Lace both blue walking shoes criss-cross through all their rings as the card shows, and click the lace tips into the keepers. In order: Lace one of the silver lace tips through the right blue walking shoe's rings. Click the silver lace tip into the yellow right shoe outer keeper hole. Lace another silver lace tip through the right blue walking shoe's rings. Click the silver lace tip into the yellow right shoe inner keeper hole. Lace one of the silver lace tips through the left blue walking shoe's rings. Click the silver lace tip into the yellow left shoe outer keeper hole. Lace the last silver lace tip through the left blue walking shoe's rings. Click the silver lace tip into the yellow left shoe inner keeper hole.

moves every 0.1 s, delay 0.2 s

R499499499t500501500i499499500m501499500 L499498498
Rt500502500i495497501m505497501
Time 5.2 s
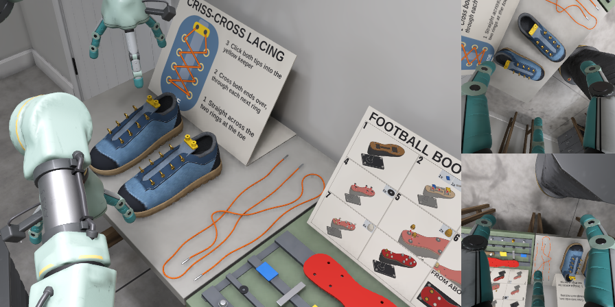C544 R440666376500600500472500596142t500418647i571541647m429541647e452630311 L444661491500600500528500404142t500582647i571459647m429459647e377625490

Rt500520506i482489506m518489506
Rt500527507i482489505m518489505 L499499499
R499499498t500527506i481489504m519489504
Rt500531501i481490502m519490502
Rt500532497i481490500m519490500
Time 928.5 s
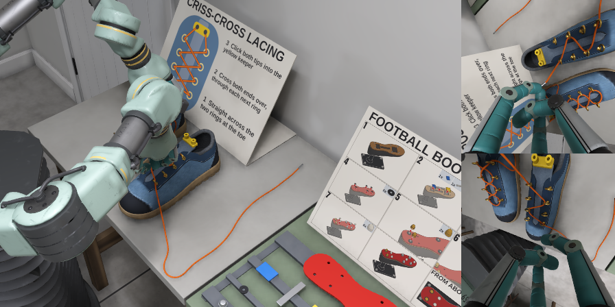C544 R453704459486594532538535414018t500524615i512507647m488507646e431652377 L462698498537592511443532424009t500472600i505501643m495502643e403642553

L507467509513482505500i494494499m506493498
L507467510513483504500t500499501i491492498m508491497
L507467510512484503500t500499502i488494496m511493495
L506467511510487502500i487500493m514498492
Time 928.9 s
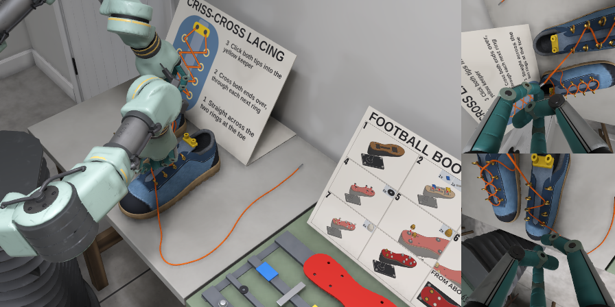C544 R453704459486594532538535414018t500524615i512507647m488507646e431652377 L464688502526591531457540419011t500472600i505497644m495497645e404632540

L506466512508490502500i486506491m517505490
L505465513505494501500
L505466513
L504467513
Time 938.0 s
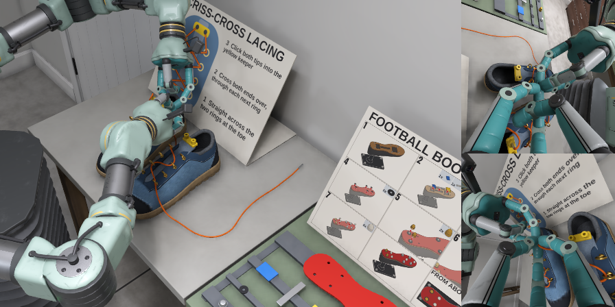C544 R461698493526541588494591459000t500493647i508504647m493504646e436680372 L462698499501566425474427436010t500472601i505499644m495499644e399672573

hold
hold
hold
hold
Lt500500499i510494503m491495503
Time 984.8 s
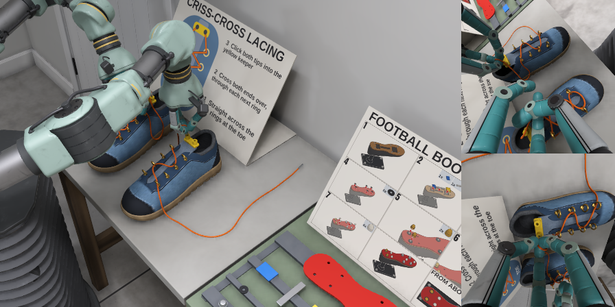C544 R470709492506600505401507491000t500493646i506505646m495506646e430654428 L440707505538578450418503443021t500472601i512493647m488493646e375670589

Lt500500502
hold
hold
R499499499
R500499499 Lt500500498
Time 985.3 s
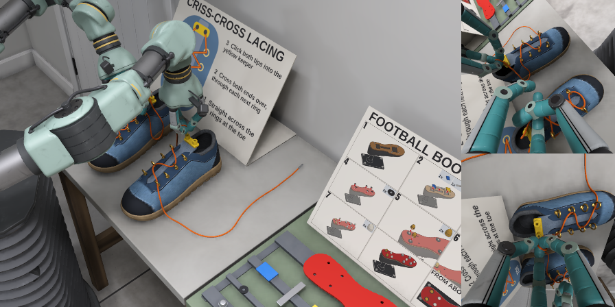C544 R470709492506600505401507491000t500493646i506505646m495506646e430654428 L440707505538578450418503443021t500472602i512493647m488493646e375670589

R500500498
R499501498
R499502498
hold
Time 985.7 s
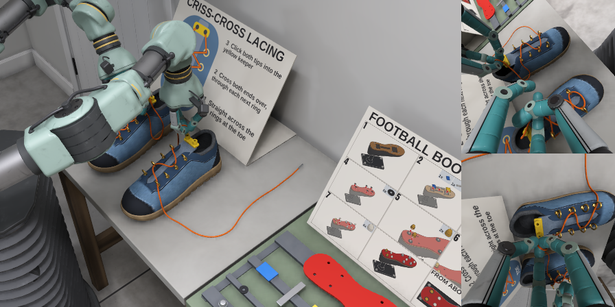C544 R470709492506600505401507491000t500493646i506505646m495506646e430654428 L440707505538578450418503443021t500472601i512493647m488493646e375670589

R499501499 Lt500500501
Rt500502499i496495497m502494496 Lt500500502
Rt500502498i494493496m502492495
Rt500504497i492491494m503489494
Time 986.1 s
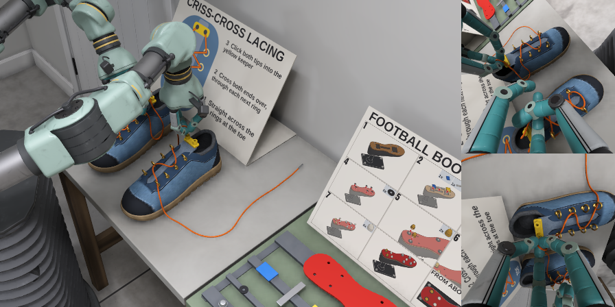C544 R470710492506600505401507491000t500493646i506505645m495506646e430655428 L440707505538578450418503443021t500472601i512493647m488493646e375670589

Rt500507495i490491493m506488492
Rt500511494i488492493m509489492 Lt500500498
Rt500515493i487493493m512491492
hold
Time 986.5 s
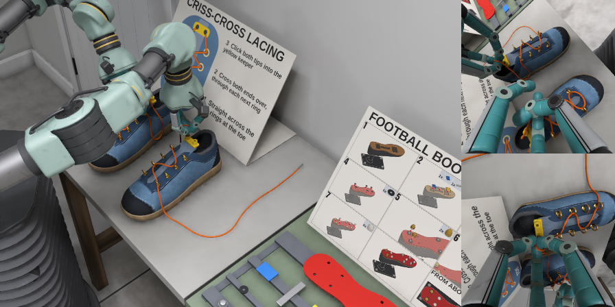C544 R470710492506600505401507491000t500489647i505501644m492501644e431655428 L440707505538578450418503443021t500472603i512493647m488493646e375670589

hold
hold
Lt500500501
Rt500507497i499502499m507502499 Lt500500502
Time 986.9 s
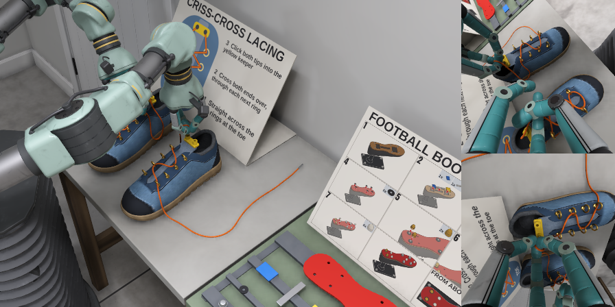C544 R470710492506600505401507491000t500490647i504501645m492501645e430655428 L440707505538578450418503443021t500472601i512493647m488493646e375670589

Rt500511495i499503498m511503497
Rt500514493i499504498m514502496
Rt500515491i496501496m516498493
R499500498i493496495m514492491 Lt500500498
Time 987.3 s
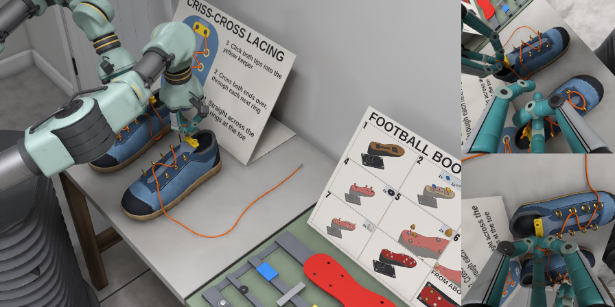C544 R470710492506600505401507491000t500493647i506505645m494506646e430655428 L440707505538578450418503443021t500472603i512493647m488493646e375670589

Rt500511493i489490494m512485490
hold
Rt500497501i495493499m498490498
Rt500497502i493491498m497486496
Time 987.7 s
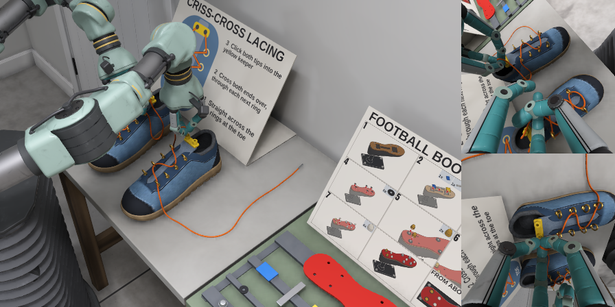C544 R470710492506600505401507491000t500495645i508506645m498509646e431655428 L440707505538578450418503443021t500472601i512493647m488493646e375670589

Rt500499501i492492498m497486496 Lt500500501
Rt500505498i490493495m499486494 Lt500500502
Rt500512494i489496494m504489493
Rt500517491i491500494m509494493
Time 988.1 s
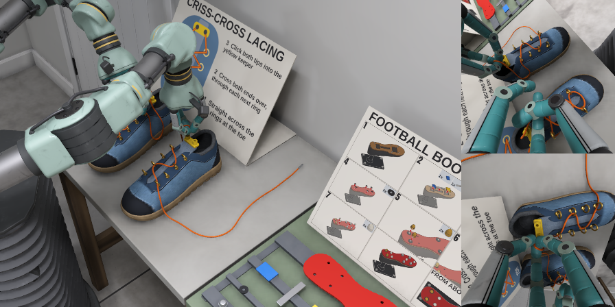C544 R470710492506600505401507491001t500488649i505500646m492501645e431655428 L440707505538578450418503443021t500472601i512493647m488493646e375670589

hold
Lt500500498
Rt500508496i503502500m511505499
Rt500511495i505502501m515507499
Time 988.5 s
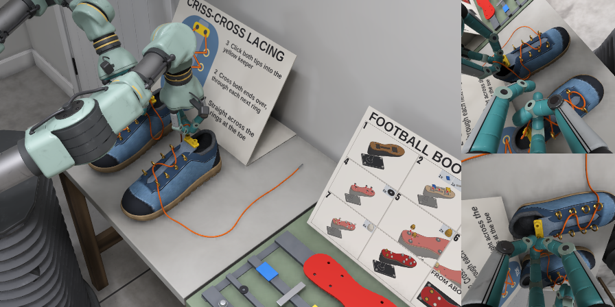C544 R470710492506600505401507491000t500490647i502502644m490500644e431655428 L440707505538578450418503443021t500472602i512493647m488493646e375670589

Rt500514493i505501501m515507499
Rt500514492i502499500m515502496
Rt500511492i497495498m512491492 Lt500500501
Rt500506495i492493496m503482493 Lt500500502
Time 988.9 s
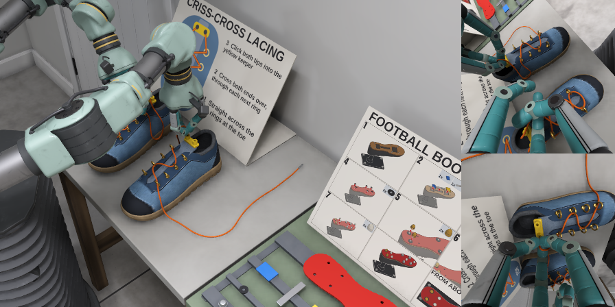C544 R470710492506600505401507491002t500496645i509505646m499513647e431655428 L440707505538578450418503443021t500472600i512493647m488493646e375670589

hold
Rt500494504i494501499m492489499
Rt500492505i495502499m489491500
Rt500492506m487492500 Lt500500498
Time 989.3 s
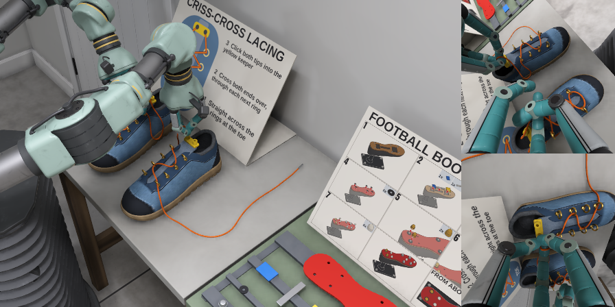C544 R470710492506600505401507491000t500496644i509500645m503510644e431655428 L440707505538578450418503443021t500472602i512493647m488493646e375670589

Rt500497503m491489498
Rt500503498m501497499
Rt500506497m506501500
Rt500505497
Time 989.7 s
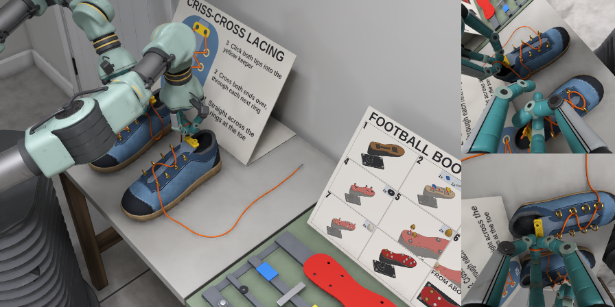C544 R470710492506600505401507491003t500488650i504502644m489499644e431655428 L440707505538578450418503443021t500472601i512493647m488493646e375670589

Rm505502500 Lt500500501
Lt500500502
Rt500503498
Rm503501499
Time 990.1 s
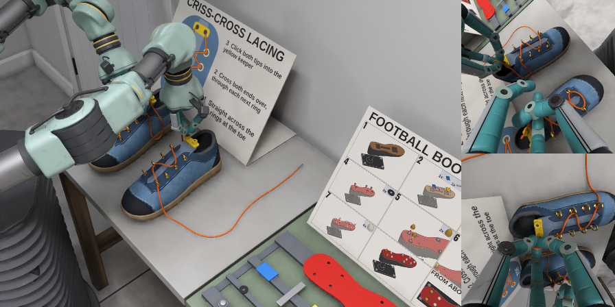C544 R470710492506600505401507491000t500491647i505503645m493501645e431655428 L440707505538578450418503443021t500472601i512493647m488493646e375670589

hold
Lt500500498
hold
hold
